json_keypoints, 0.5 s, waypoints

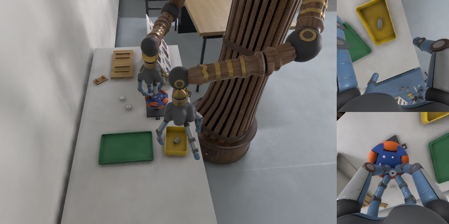R 660 -139 131, 1 -1 -100, 91 -42 1, 26, tips 0 -22 178, 22 -1 178, 0 23 178, -23 0 179. L 791 178 183, 7 15 -99, -92 39 -1, 148, tips 0 84 179, 146 0 158, 0 -84 179, -146 0 157. Base. Camera 1259 535 991, -49 -45 -75, -69 72 2
{"right": {"points": [658.8, -138.1, 251.2, 639.0, -129.3, 130.9, 680.3, -148.3, 131.4], "thumb": [0.0, -22.4, 178.5], "index": [22.3, -0.6, 178.4], "middle": [-0.1, 22.7, 178.5], "ring": [-22.6, -0.1, 178.5]}, "left": {"points": [782.1, 159.7, 301.4, 713.4, 210.6, 182.5, 868.1, 144.9, 183.7], "thumb": [0.0, 84.0, 179.2], "index": [145.7, 0.0, 157.8], "middle": [0.1, -83.7, 178.6], "ring": [-146.0, 0.0, 157.5]}, "base": [0.0, 0.0, 0.000]}

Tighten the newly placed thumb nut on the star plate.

{"right": {"points": [659.3, -139.5, 252.2, 641.3, -153.4, 132.1, 678.3, -124.9, 132.3], "thumb": [0.0, -23.3, 179.0], "index": [23.3, 0.4, 178.4], "middle": [-0.2, 23.3, 178.6], "ring": [-22.9, -0.2, 178.6]}, "left": {"points": [782.7, 159.6, 301.8, 713.6, 210.3, 182.9, 868.3, 144.3, 183.9], "thumb": [0.0, 84.1, 179.2], "index": [146.3, 0.0, 157.7], "middle": [0.1, -83.3, 178.6], "ring": [-145.9, 0.0, 158.2]}, "base": [-0.1, -0.2, 0.000]}
